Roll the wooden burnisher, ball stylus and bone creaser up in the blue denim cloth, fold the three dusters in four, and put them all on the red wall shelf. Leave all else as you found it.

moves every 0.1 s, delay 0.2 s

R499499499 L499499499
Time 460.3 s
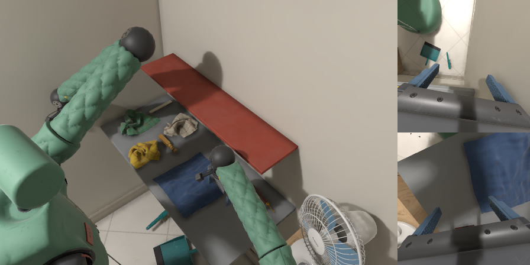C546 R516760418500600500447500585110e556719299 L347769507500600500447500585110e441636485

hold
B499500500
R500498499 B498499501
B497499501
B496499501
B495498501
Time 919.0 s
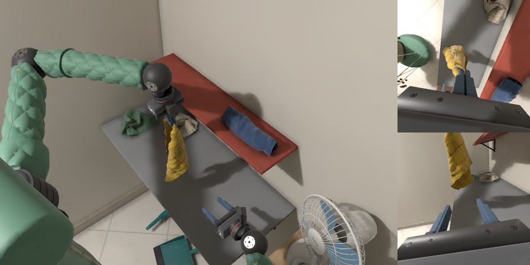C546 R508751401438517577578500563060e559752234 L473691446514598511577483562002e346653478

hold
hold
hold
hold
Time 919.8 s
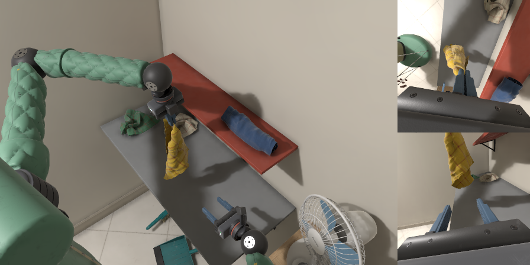C546 R508751401438517577578500563060e559752234 L473691446514598511577483562002e346653478

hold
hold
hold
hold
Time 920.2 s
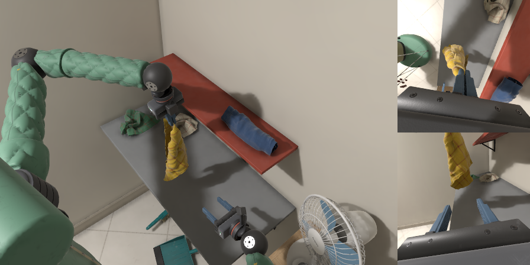C546 R508751401438517577578500563060e559752234 L473691446514598511577483562002e346653478

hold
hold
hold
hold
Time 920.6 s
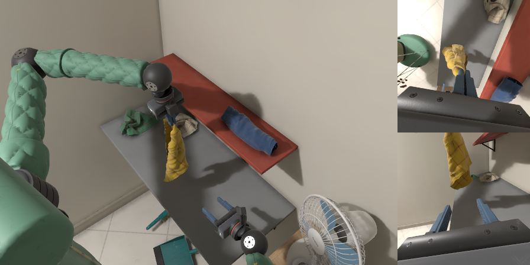C546 R508751401438517577578500563060e559752234 L473691446514598511577483562002e346653478

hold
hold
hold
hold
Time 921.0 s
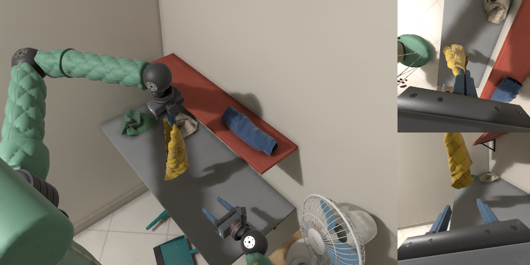C546 R508751401438517577578500563060e559752234 L473691446514598511577483562002e346653478

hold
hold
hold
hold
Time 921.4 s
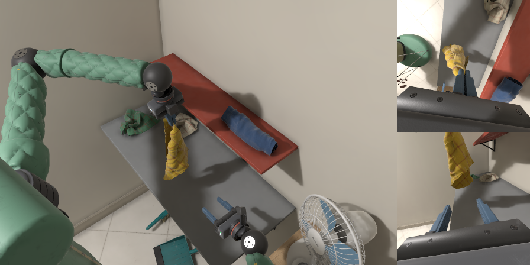C546 R508751401438517577578500563060e559752234 L473691446514598511577483562002e346653478

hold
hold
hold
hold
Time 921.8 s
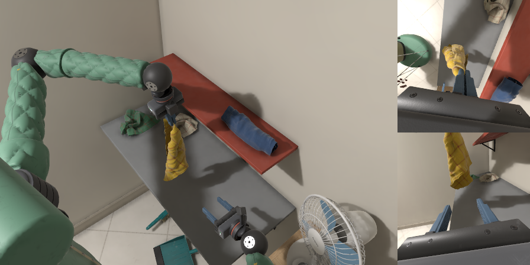C546 R508751401438517577578500563060e559752234 L473691446514598511577483562002e346653478

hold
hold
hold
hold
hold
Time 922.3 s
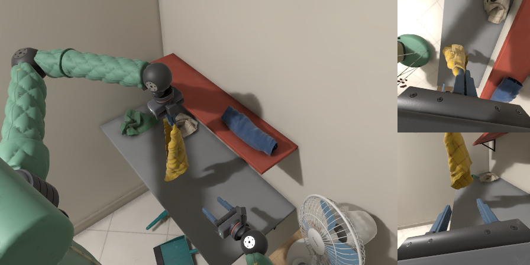C546 R508751401438517577578500563060e559752234 L473691446514598511577483562002e346653478

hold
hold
R499498499 L500499499500498500500
L500499499499495500500
R498498500 L500499499499491500500
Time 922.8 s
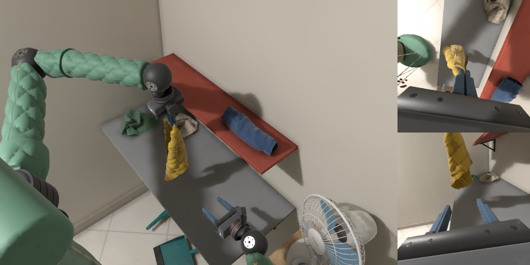C546 R508751401438517577578500563060e559752234 L473691446514598511577483562002e346653478

R497498501501500501500 L500500499498486500500
R496498502 L500500499497483500500
R495498502501500501500 L501500499497481500500
R495498502 L501500499497480500500e507496502
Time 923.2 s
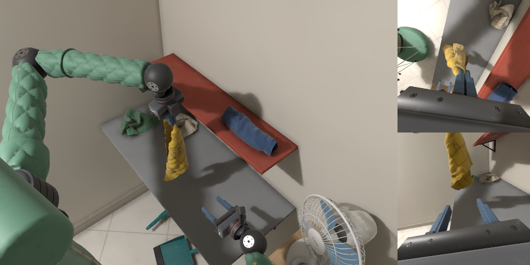C546 R507751401438516577578500563060e559752234 L473692447512599510566484573002e347653478

R496498502501500501497 L501501499497480500500
R496498502 L500500500498480499500
R495498502501500501500 L500501500498480499500
R495498502 L501501499497479500500
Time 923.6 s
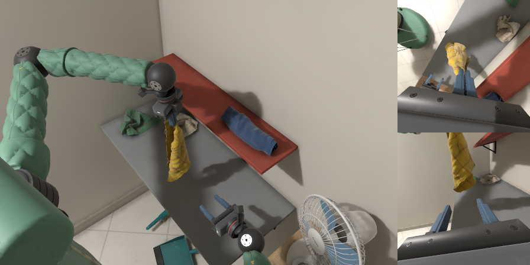C546 R505750403438515577578500563060e558754236 L473692447510599509543488590002e349652479

R496498502501500500500 L501501499497480500500
R496498502502500501500 L501501499497480499500
R495498502 L501500499497480499500
R495498501 L501500499497480500500
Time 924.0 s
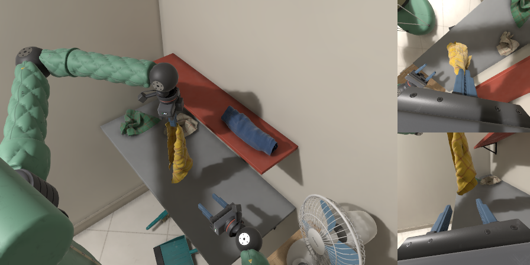C546 R503750404438514577578500563057e557755238 L474694448508599508515491599002e350652479

R496497502501501500500 L501500499498480500500e506498502
R496498502 L501501499498479500500
R496498502501500501500 L501501500498479500500
R496497502 L501501500498480501500
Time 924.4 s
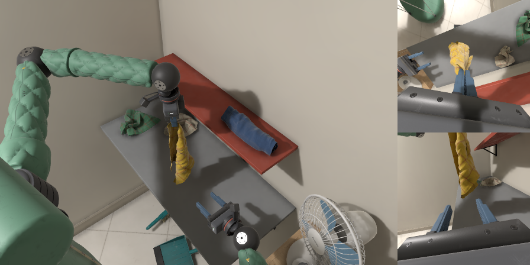C546 R501750406438512578578500562057e556757239 L474695448506600506485495599002e351652479

R495497502501500501500 L501501500498480501500
R495497502502500501500 L501501500498480501500e508496501
R495498502502500501497 L501501499499480500500
R496498501 L501500499499480500500
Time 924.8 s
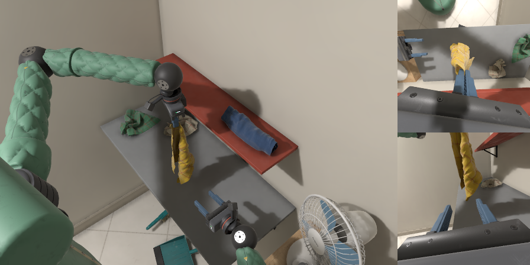C546 R500749407438510578578500563057e555758240 L475696449504600504457498590002e352652480

R496498501 L501501499498480501500
R495498502501500501500 L501502499498479501500
R495498503 L501501499499479501500
R495498502501500501500 L501501500499479501500
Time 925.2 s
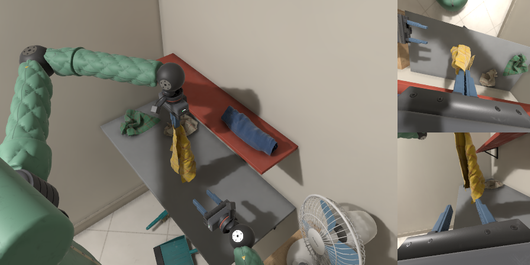C546 R498749408438508578578500563054e554760242 L475697449502600502433499574002e353651480

R496497501 L501501500499480500500
R496498501501500501500 L501501499499480500500
R495497502 L501500499499480500500e505498501
R495498502502500501500 L501500499499480500500
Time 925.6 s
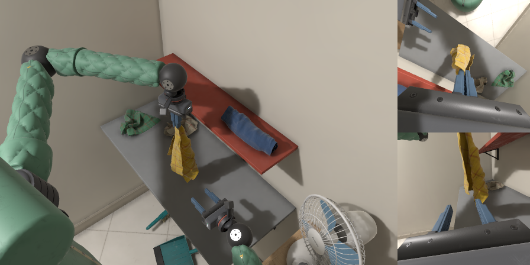C546 R496749410437507578578500563054e552761243 L476698450500600501414500551002e354652480

R496497502 L501500499500479500500
R495499502 L500500498500480500500
R495497502501500501497 L500500498500480500500
R495498502 L500500499500479500500
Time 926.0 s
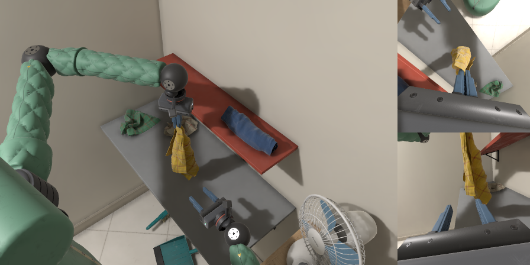C546 R495749411437504578578500563054e550763244 L476699450500600500403500523002e355651480

R495497502501500501500 L500500499500479500500
R495497502 L501500499500479500500e504498501
R496498501501500501500 L501500499500480500500
R496498501 L500500499501480500500
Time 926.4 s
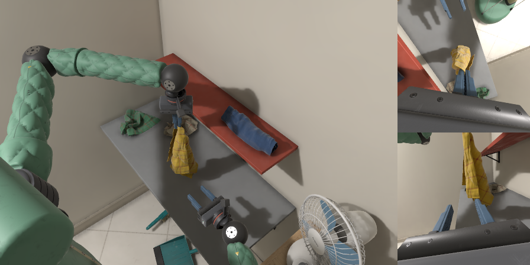C546 R493748412437503578578500563051e549764246 L477700450500600500400500493002e355652480

R496498502501500500500 L500500499501480500500
R496498502501500500500 L500500499500481500500
R496498501501500501500 L500500499500484500500
R497498500 L500499498500489500500
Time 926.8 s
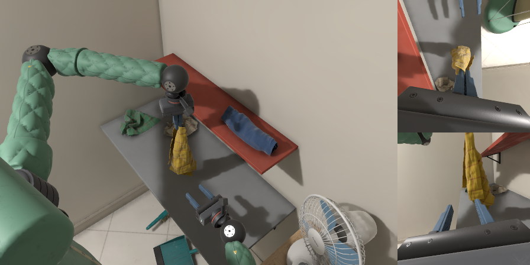C546 R491748414437501578578500563051e548765248 L477700450500600500406500465002e355651480

R498498500501500500500 L500498498500494500500
L500498498500497500500
hold
hold
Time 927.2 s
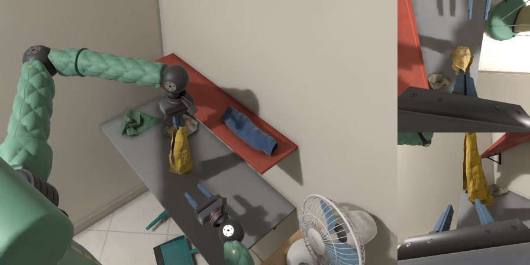C546 R490748414437500578578500563051e546767248 L477701450500600500412500452002e355651481

hold
hold
hold
hold
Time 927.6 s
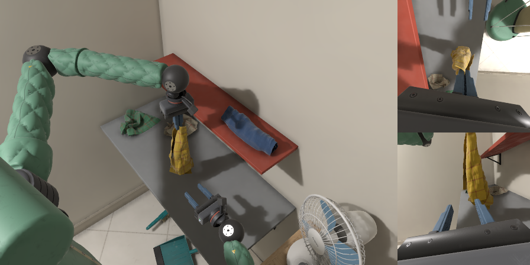C546 R490748414437500578578500563051e546767249 L477701450500600500412500452002e355652481

hold
hold
hold
hold
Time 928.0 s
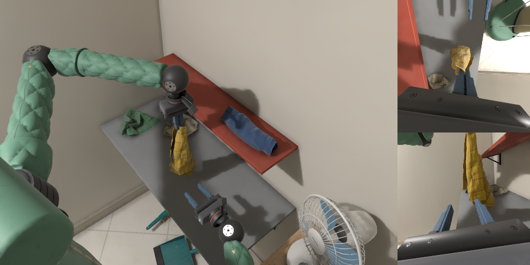C546 R490748414437500578578500563051e546767249 L477701450500600500412500452002e355652481

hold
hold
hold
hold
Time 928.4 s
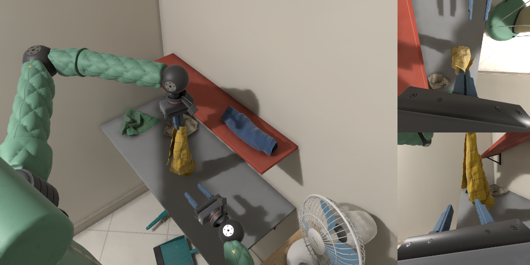C546 R490748414437500578578500563051e546767249 L477701450500600500412500452002e355652481

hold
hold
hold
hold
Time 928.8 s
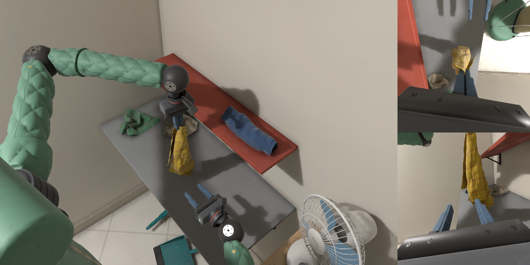C546 R490748414437500578578500563051e546767249 L477701450500600500412500452002e355652481

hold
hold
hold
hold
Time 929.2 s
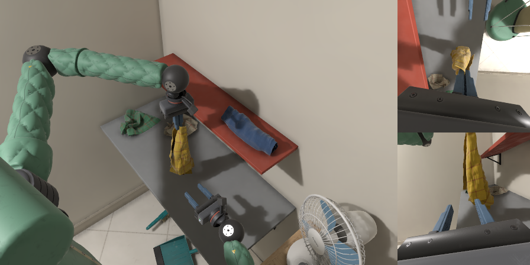C546 R490748414437500578578500563051e546767249 L477701450500600500412500452002e355652481

R498498500500502500500
R495498502501504501494
R489498505502507501500
R484498509503510501493
R484496510503510501495
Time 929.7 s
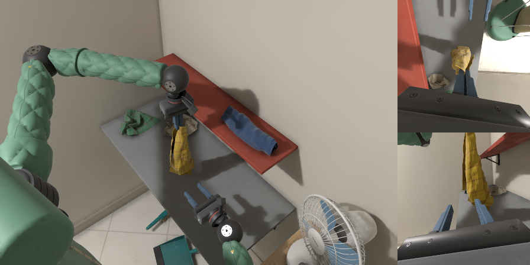C546 R489748415439500579579500561051e546767249 L477701450500600500412500452002e355651481

R485496508503509501500e502498512
R486496506503508501495e478519508
R484496507503509501500e446543505
R481497509503511501500e424554506
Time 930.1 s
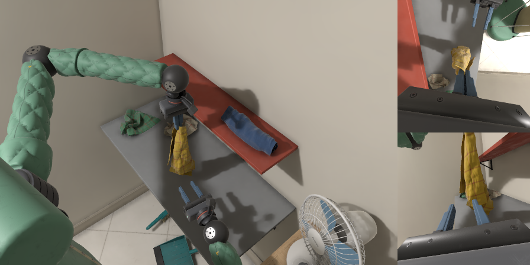C546 R483747419451495587587499549040e548766252 L477701450500600500412500452002e355651481

R479496511503513501495e413552510
R480496512503514502500e406547512
R481496513503514502500e404539515 L500499499
R485497514503512501500
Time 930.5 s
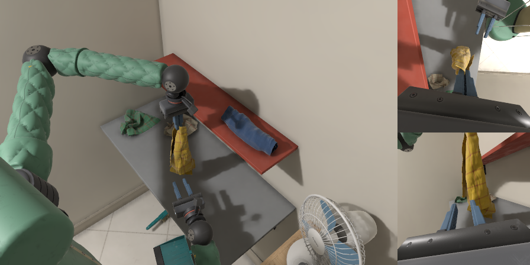C546 R476746423464491593593499536030e519785253 L477701450500600500412500452002e355651481

R489497514502509501497
R493496515502505501500
R495496515
R497496513
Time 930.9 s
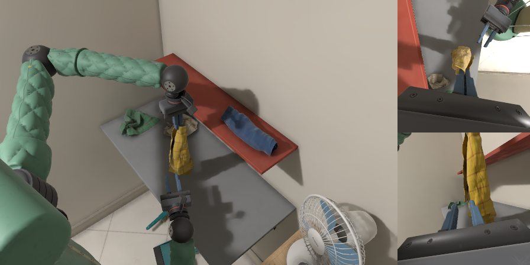C546 R469745429480487597598500520027e485798258 L477701451500600500412500452002e356651481

R497496511
R498498507
R498498503
hold
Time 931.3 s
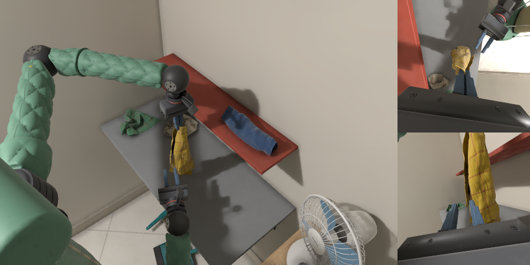C546 R468744436481486597598500519027e480798264 L477701451500600500412500452002e356651481

hold
hold
hold
hold
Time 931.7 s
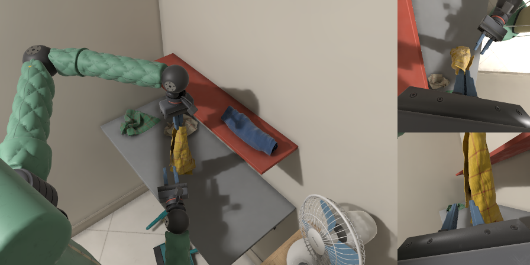C546 R467744437481486597598500519027e480798266 L477701450500600500412500452002e356651481

hold
hold
hold
hold
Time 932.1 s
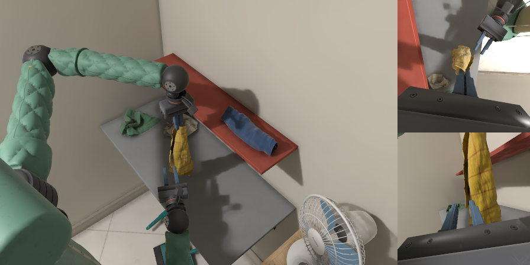C546 R467744437481486597598500519027e480798266 L477701451500600500412500452002e356651481

hold
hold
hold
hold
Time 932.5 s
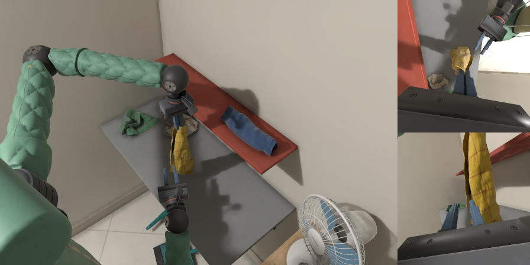C546 R467744437481486597598500519027e480798266 L477701451500600500412500452002e356651481

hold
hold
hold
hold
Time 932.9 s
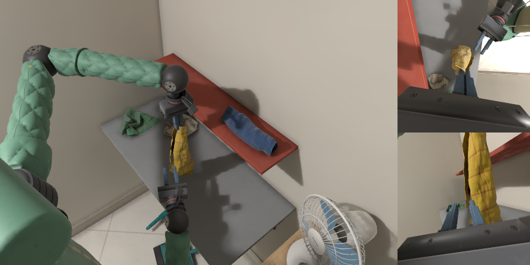C546 R467744437481486597598500519027e480798266 L477701451500600500412500452002e356651481

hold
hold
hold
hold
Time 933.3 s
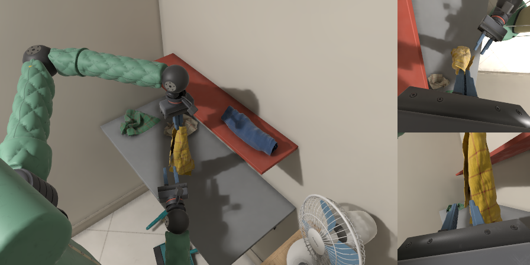C546 R467744437481486597598500519027e480798266 L477701451500600500412500452002e356651481

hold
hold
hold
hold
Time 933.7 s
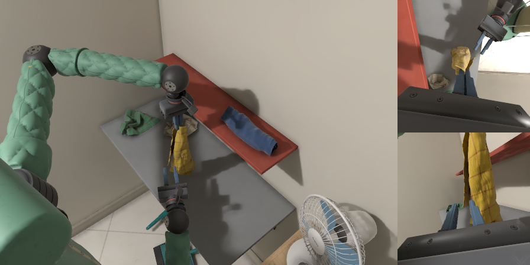C546 R467744437481486597598500519027e480798266 L477701451500600500412500452002e356651481

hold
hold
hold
R500498500
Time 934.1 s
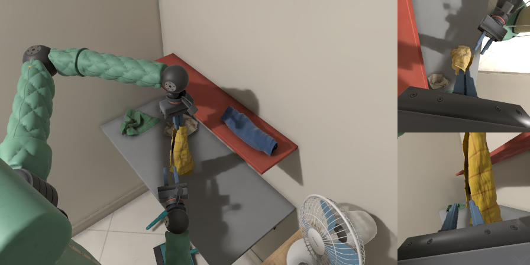C546 R467744437481486597598500519027e480798266 L477701451500600500412500452002e356651481

R500498501
R499498503
R499498505
R499497508
R499497509
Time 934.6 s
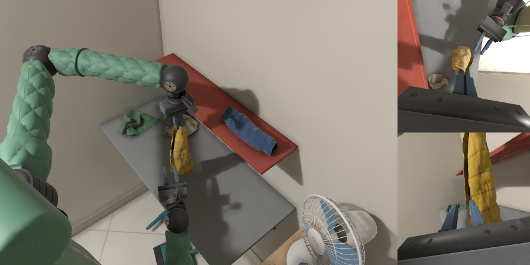C546 R467744438481486597598500519027e480798267 L477701450500600500412500452002e356651481

R499497509
R499497508
R499497507
R499498506
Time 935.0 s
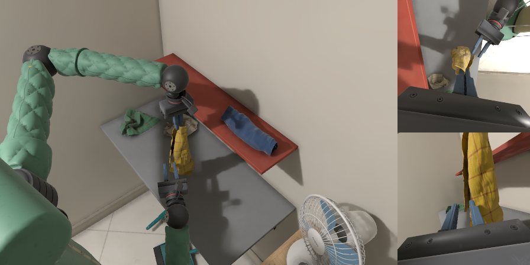C546 R467744442481486597598500519027e479797271 L477701451500600500412500452002e356651481

R499498504
R499498502500500500493
hold
R500498500
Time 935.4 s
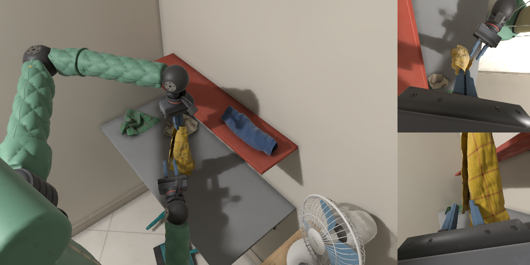C546 R466743445481486597598500519027e479797274 L477701451500600500412500452002e356651481

hold
R501498499500500500493
hold
R500498499500500500496
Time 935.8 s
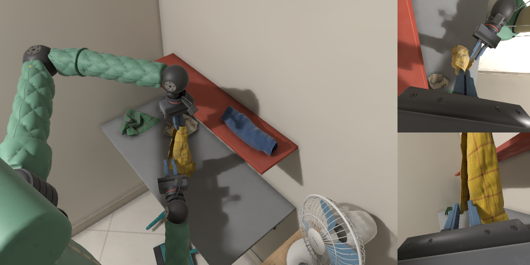C546 R466743446481486597598500519020e479797274 L477701450500600500412500452002e356651481

hold
hold
R500498499500500500497
hold
